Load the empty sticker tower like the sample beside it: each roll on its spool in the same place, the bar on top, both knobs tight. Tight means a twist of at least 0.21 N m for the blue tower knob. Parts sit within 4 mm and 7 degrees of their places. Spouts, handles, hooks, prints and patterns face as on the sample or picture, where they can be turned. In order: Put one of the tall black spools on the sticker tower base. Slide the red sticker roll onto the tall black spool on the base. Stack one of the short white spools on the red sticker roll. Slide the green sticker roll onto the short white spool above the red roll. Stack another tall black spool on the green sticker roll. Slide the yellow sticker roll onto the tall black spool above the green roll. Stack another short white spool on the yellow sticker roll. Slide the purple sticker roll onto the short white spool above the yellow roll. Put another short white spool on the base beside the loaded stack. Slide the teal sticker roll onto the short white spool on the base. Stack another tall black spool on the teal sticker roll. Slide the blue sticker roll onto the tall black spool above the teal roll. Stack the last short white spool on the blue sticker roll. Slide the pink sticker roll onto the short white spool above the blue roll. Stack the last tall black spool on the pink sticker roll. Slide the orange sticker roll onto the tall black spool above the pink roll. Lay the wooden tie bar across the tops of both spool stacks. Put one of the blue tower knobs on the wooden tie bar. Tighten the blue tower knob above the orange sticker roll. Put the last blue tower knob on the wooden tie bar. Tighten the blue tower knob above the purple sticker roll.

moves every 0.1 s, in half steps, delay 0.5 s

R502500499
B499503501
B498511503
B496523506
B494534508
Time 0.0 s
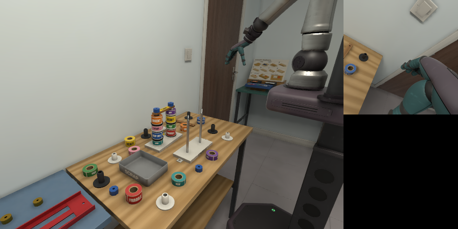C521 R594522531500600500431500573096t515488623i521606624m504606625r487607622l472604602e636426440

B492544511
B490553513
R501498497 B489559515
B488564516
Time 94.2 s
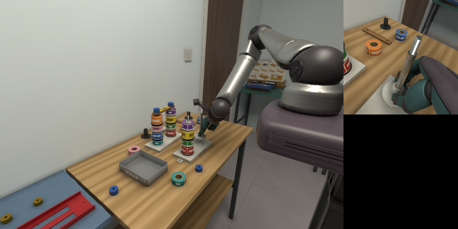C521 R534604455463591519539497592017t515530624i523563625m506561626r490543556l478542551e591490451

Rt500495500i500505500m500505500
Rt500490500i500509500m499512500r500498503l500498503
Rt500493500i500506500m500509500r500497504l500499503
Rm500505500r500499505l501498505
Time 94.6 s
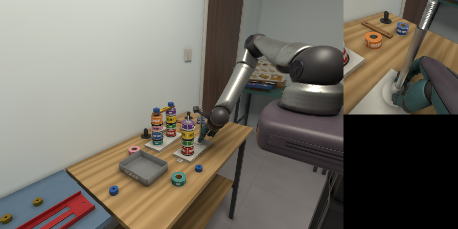C521 R534611455463591519539497592019t515529624i524564625m507562625r490543556l478542551e588498453

R504498495i500501500r500499503l501499503
R517488489
R528478476501502502500t500495500i500506500m500505500r500500502l501499503
R531470450501506502500t500485500i500515500m500515500r500500502
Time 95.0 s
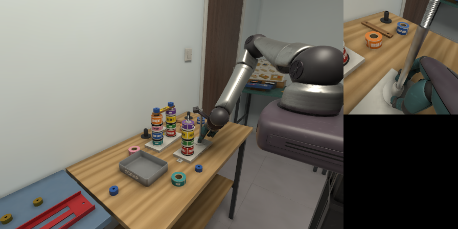C521 R534611455463591519539497592034t515522624i524571625m506571625r490542558l478541552e588499453

R523468423501506502500r500500502
R499474399502508504500t500491500r500500502l500500502e463536506
R479482385500508504500r500500502e440562506
R460490379500508504500r500500502e415586501
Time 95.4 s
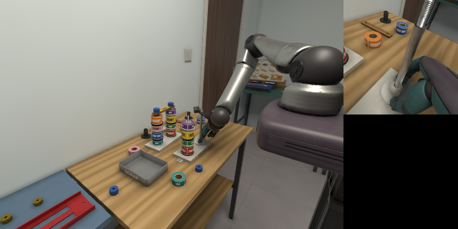C521 R536610454463591519540497592039t515520624i524573625m507574625r490540562l478540556e589498453

R451494379500508504500
R445500382502508504500e370586475
R442502384502510504500e340556452
R440504385502508504500e321524429
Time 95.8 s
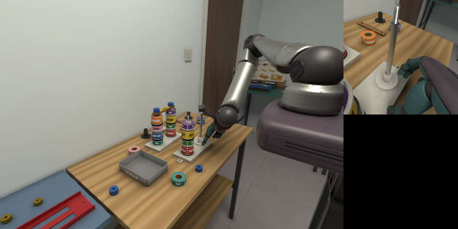C521 R538605440462590521543497590067t515506624i524588625m507588625r490540565l479539559e588499453

R440502385500508504500e322498410
R440504385500508504500e333490391
R441504386501508506500e347480379
R446506395500508504500e369476379
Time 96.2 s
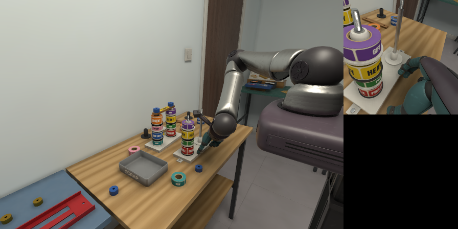C521 R530604420461589523548498588068t515505624i524588625m507589625r490540566l479539560e570514452

R452506408500508504500
R463508429
R476512449
R488508472501502502500
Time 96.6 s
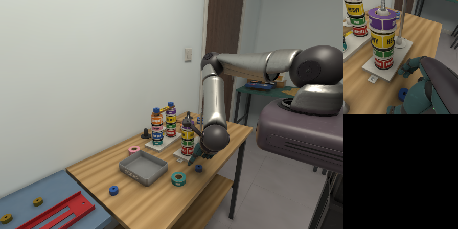C521 R519605400460588526553499585068t515505624i524588625m507589625r490540566l479539560e540516437

Re468452451
R502500499500500500500
hold
hold
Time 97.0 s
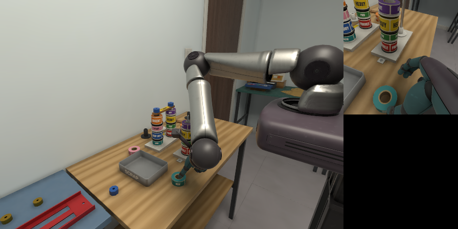C521 R510606384459587528556499583068t515505624i524588625m507589625r490540566l479539560e521515419

R489510510
R478522518t500505500i500494500m500495500
R474536523499500503500
R478542518t500505500i500494500m500495500e475472465
